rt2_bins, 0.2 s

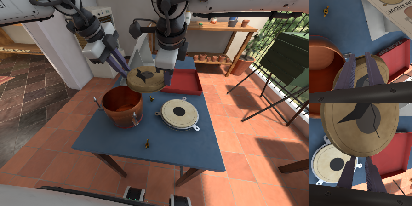R 510 5 175, 40 -4 -91, 90 -16 40, 23. L 542 193 173, 35 -26 -90, 91 -15 40, 23. Base. Head 8 46. Camera 150 11 405, 69 10 -72, 14 -99 0

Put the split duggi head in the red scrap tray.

0 156 106 127 128 128 135 209 150 106 128 128 129 135 209 128 128 128 128 128
